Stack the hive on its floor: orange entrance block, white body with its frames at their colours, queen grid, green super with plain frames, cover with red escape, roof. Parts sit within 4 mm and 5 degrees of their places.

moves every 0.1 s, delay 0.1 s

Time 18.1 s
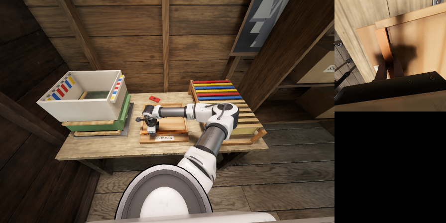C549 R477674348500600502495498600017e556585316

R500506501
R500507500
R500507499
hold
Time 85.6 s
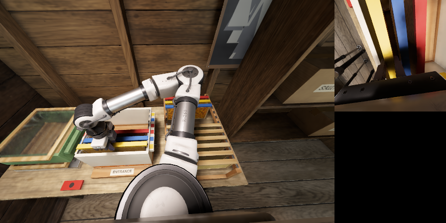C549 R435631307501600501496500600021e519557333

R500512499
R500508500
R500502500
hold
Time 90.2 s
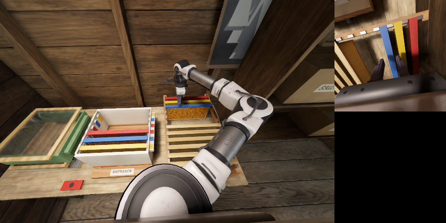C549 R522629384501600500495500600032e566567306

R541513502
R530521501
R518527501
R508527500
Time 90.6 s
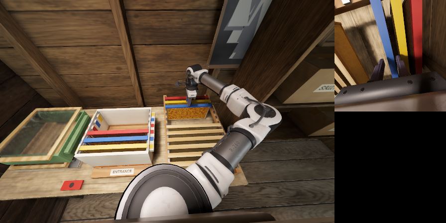C549 R537636384501600500495500600032e571571301

R502522500
R500513500
hold
hold
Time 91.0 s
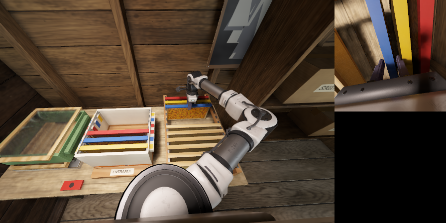C549 R539644384502600500495500600032e571575301

R500499500500500500468
hold
R500500500
hold
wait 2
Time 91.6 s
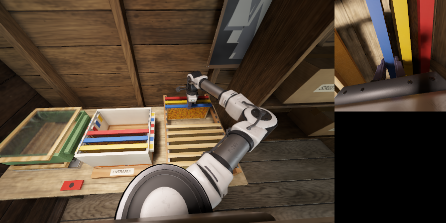C549 R539644384502600500495500600022e571575301

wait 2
R500487500
R500472500
R500455500
R500446500
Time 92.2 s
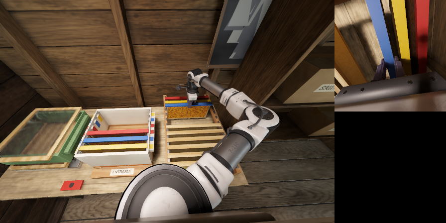C549 R538639384502600500495500600021e571572300

R500442500e497475500
R500443500
R500443500
R499443500
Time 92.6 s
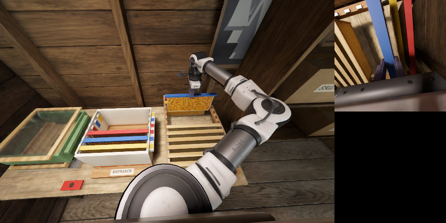C549 R538616384502600500495500600021e570562300

R493444498
R486447496
R476455492
R468465488
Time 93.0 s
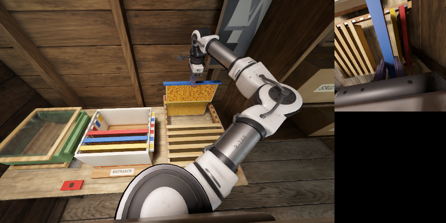C549 R535593384501600500496500600021e567551300

R458478485
R451489483
R447498482
R447503482
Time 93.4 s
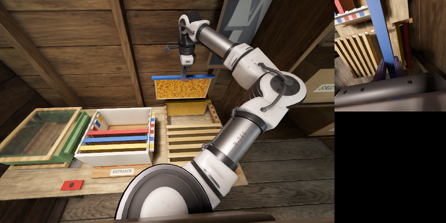C549 R519583378502600500496500600021e563544302

R447505482
R447505481
R447505481
R447505481
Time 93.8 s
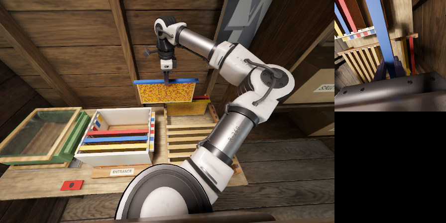C549 R496585370501600500496500600021e558543306

R447505481
R447505481
R447505482
R448506482e472509523
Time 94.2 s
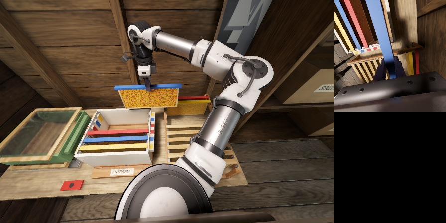C549 R474588363501600500496500600021e549541313

R448506482e469512524
R448506482e465505521
R447504481e462498517
R449504481
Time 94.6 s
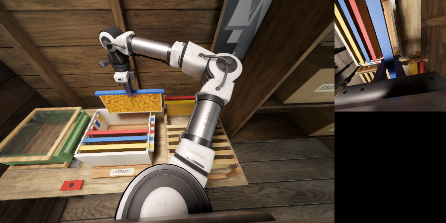C549 R452590355501600500496500600021e535543322

R458504485
R470503490
R484501495
hold
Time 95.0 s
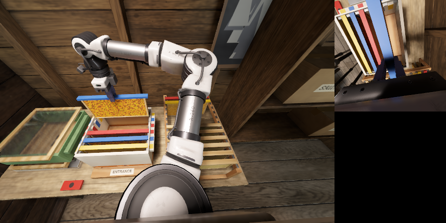C549 R435592349501600501496500600021e522542327

R500499500
hold
R500502499
R500513500
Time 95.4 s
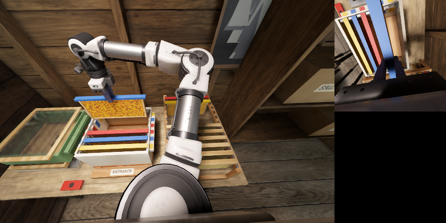C549 R433592349501600501496499600021e520542327

R500527500
R501542500
R501552500500501500500
R500556500
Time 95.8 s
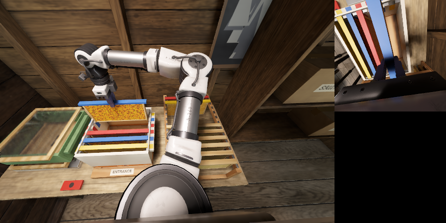C549 R433603349501600501496499600021e521546329

R500554500
R500544499
R500532499
R500517500
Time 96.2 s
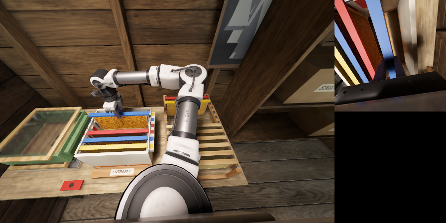C549 R434625349501600501496500600021e522556332

R500506500
hold
hold
R500498500
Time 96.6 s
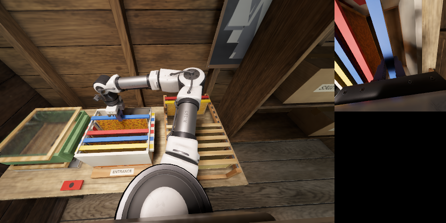C549 R433630349501600501496499600021e521559332

hold
R500498500
R500498500
hold
hold
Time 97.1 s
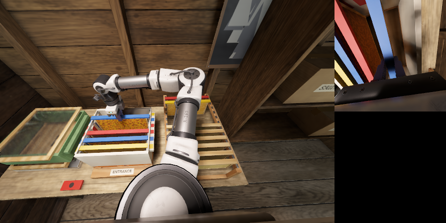C549 R433629349501600501496499600021e521558332

hold
R500500500501500500500
R500501500501499500500
R500506500
R500512500
R500515500
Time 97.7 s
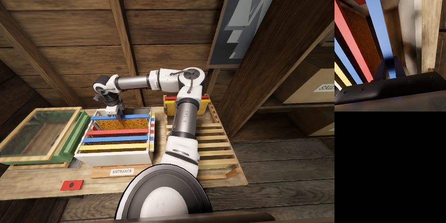C549 R433630349501600502495498600021e521559333

R500513500
R500507500
hold
hold
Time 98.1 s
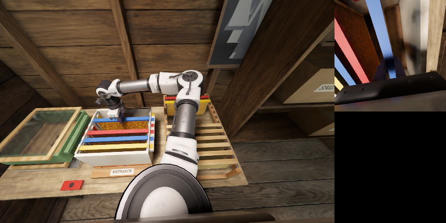C549 R433635349501600501495499600021e521561333

hold
R500500500500500500511
hold
hold
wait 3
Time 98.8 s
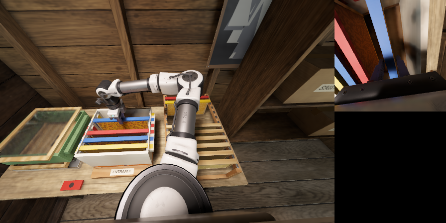C549 R433635349501600501495499600032e521561333

R500498499
R500487500
R501473501
R505463503
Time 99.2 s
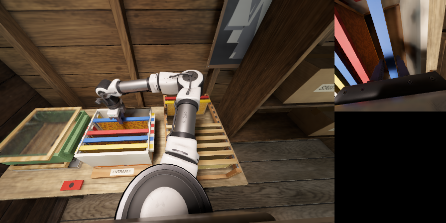C549 R433634349501600501495499600032e521560333

R512461506
R523471513
R533484520
R542497525
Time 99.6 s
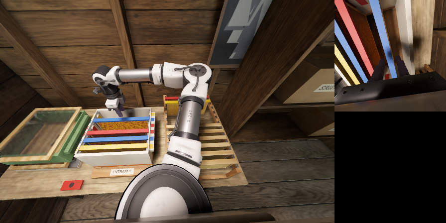C549 R438619352501600502495498600032e526553330

R547504528
R549507529
R549508529
R548508529
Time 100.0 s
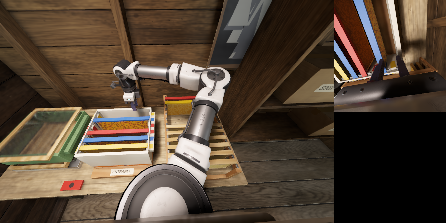C549 R457619362501600501495499600032e539555325

R548507529
R549507529
R549508529
R549508529
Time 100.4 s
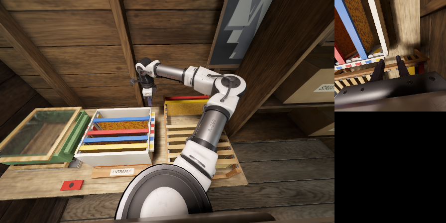C549 R477622374501600501495499600032e549558319

R549507529
R548507529
R546507528
R539506523
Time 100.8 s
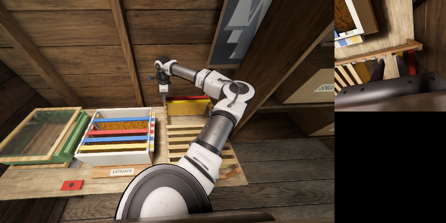C549 R498625386501600501495499600032e555561316

R529504517
R515502509
R505500503
R500500500
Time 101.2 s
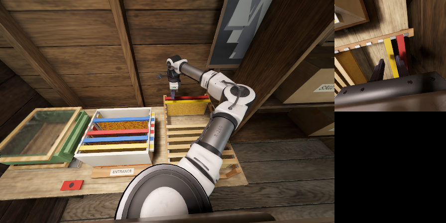C549 R510627394501600501495499600032e556564315

hold
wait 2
R499500500
R499501500
hold
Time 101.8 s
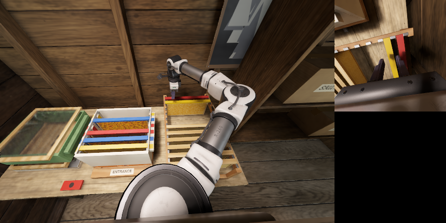C549 R510627394502600501495499600032e556563315

hold
hold
R511501501
R524503502
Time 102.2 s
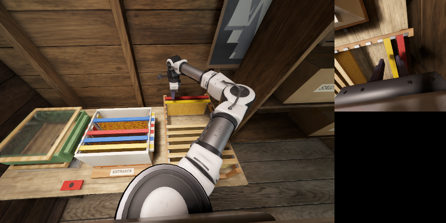C549 R510627394502600501495499600032e556564315

R539506502
R546508502499500500500
R547510502
R541513502
